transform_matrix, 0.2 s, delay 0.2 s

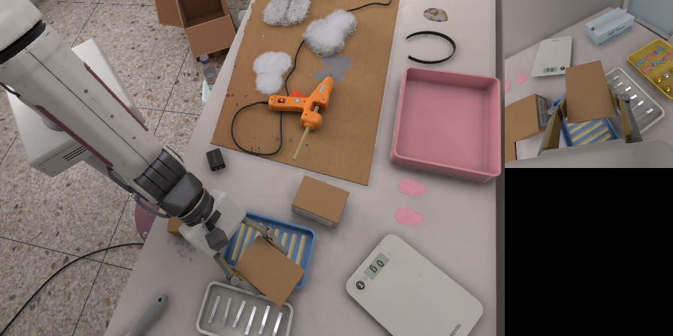R 205 -601 121, 22 -65 -72, -95 -31 0, 77. Camera 213 -686 721, 13 41 -90, 83 -54 -13
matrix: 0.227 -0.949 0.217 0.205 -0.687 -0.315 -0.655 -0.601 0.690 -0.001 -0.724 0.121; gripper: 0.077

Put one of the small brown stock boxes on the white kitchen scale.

matrix: 0.161 -0.974 0.162 0.274 -0.699 -0.228 -0.678 -0.651 0.697 -0.004 -0.717 0.121; gripper: 0.073
